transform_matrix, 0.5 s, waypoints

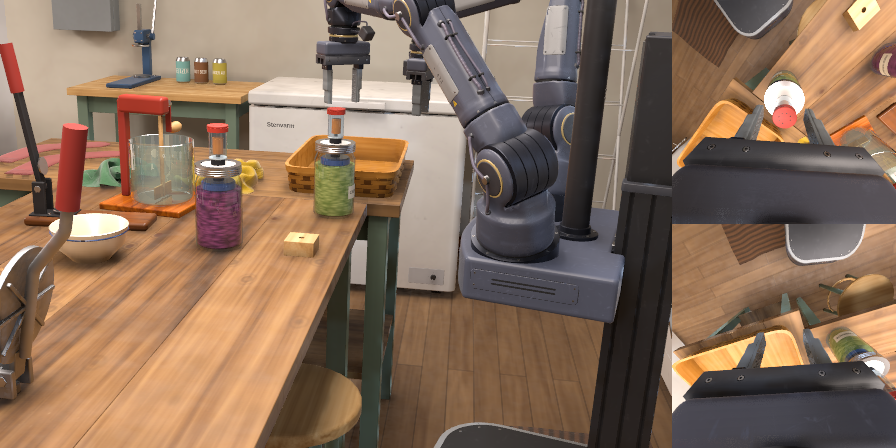R 383 -279 231, 0 0 -100, 0 100 0, 54. L 505 -80 274, 0 0 -100, 62 78 0, 58. Base. Camera -172 1571 530, 37 -88 -29, -92 -39 3
right matrix: -1.000 -0.003 0.002 0.383 -0.003 1.000 0.002 -0.279 -0.002 0.002 -1.000 0.231; gripper: 0.054
left matrix: -0.781 0.625 -0.003 0.505 0.625 0.781 0.002 -0.080 0.003 0.000 -1.000 0.274; gripper: 0.058
base: 0.000 0.000 0.000

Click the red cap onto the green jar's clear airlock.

right matrix: -1.000 -0.003 0.003 0.383 -0.003 1.000 0.002 -0.279 -0.003 0.002 -1.000 0.232
left matrix: -0.970 0.242 0.003 0.387 0.242 0.970 0.001 0.032 -0.003 0.001 -1.000 0.248
